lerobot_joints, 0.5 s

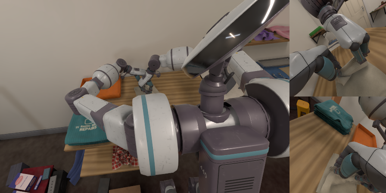R joints 110 17 -99 91 91 -57 -18, 662 145 868, 1 -25 -97, 0 97 -25, 0, tips 21 44 153, 29 64 154, 8 63 156. L joints 90 46 -75 78 128 -61 -78, 769 156 873, 1 -31 -95, 1 95 -31, 0, tips 22 -49 153, 30 -66 155, 7 -61 153. Torso joints 455. Base. Camera -178 213 1660, 71 -3 -71, -11 -99 -6
{"right_j1.pos": 109.5, "right_j2.pos": 17.3, "right_j3.pos": -99.4, "right_j4.pos": 90.7, "right_j5.pos": 90.6, "right_j6.pos": -57.2, "right_j7.pos": -18.4, "right_grip.pos": 0, "right_thumb_x.pos": 20.8, "right_thumb_y.pos": 44.0, "right_thumb_z.pos": 153.3, "right_index_x.pos": 28.8, "right_index_y.pos": 63.5, "right_index_z.pos": 154.2, "right_middle_x.pos": 7.9, "right_middle_y.pos": 62.9, "right_middle_z.pos": 155.6, "left_j1.pos": 90.4, "left_j2.pos": 45.6, "left_j3.pos": -75.0, "left_j4.pos": 77.8, "left_j5.pos": 127.5, "left_j6.pos": -60.6, "left_j7.pos": -78.0, "left_grip.pos": 0, "left_thumb_x.pos": 22.3, "left_thumb_y.pos": -48.8, "left_thumb_z.pos": 152.6, "left_index_x.pos": 30.3, "left_index_y.pos": -66.2, "left_index_z.pos": 155.3, "left_middle_x.pos": 6.6, "left_middle_y.pos": -61.1, "left_middle_z.pos": 153.0, "t1.pos": 454.7, "forward.pos": 0.0, "left.pos": 0.0, "turn_left.pos": 0.0}

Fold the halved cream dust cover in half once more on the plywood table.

{"right_j1.pos": 109.8, "right_j2.pos": 18.1, "right_j3.pos": -99.0, "right_j4.pos": 91.4, "right_j5.pos": 90.9, "right_j6.pos": -57.2, "right_j7.pos": -18.7, "right_grip.pos": 0, "right_thumb_x.pos": 25.9, "right_thumb_y.pos": 83.2, "right_thumb_z.pos": 135.7, "right_index_x.pos": 28.8, "right_index_y.pos": 39.8, "right_index_z.pos": 142.1, "right_middle_x.pos": 6.7, "right_middle_y.pos": 47.9, "right_middle_z.pos": 147.4, "left_j1.pos": 90.9, "left_j2.pos": 45.7, "left_j3.pos": -75.2, "left_j4.pos": 78.6, "left_j5.pos": 126.9, "left_j6.pos": -60.2, "left_j7.pos": -76.6, "left_grip.pos": 0, "left_thumb_x.pos": 26.4, "left_thumb_y.pos": -84.5, "left_thumb_z.pos": 135.0, "left_index_x.pos": 27.9, "left_index_y.pos": -39.2, "left_index_z.pos": 142.1, "left_middle_x.pos": 6.8, "left_middle_y.pos": -51.6, "left_middle_z.pos": 147.3, "t1.pos": 454.6, "forward.pos": 0.1, "left.pos": 0.0, "turn_left.pos": 0.0}
